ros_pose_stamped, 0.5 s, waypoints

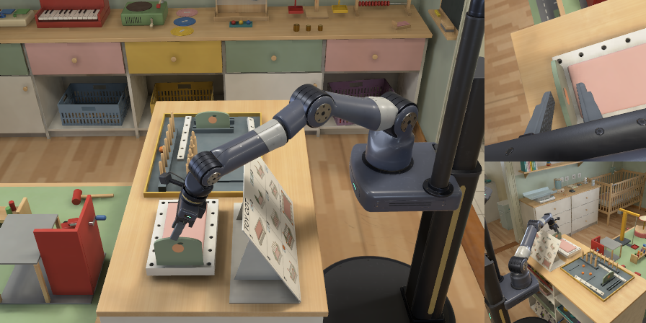R 711 369 165, 42 0 -91, -1 -100 0, 34. Base. Camera 512 1504 1196, 1 -81 -58, -100 0 -2
pose: {position: {x: 0.7107, y: 0.3694, z: 0.1649}, orientation: {x: -0.977, y: 0.006, z: -0.214, w: 0.000}}
gripper: {position: 0.0344}
base: {forward: 0.0000, left: 0.0000, turn_left: 0.000}

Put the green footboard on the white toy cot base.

pose: {position: {x: 0.6941, y: 0.1778, z: 0.1835}, orientation: {x: -0.986, y: 0.008, z: -0.166, w: -0.002}}
